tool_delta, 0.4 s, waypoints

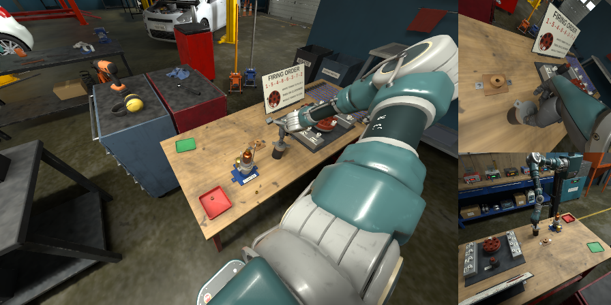R 267 570 571, 0 100 1, 21 -1 98, 36, tips 14 14 127, 15 84 128, 5 46 95, -10 37 79, -20 38 65. Base. Head -38 50. Camera 1551, 0 77 64, 100 0 0

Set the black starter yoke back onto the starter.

R500500500500500500560t501474496i506522497m499560530r497568543l491561540 E501500
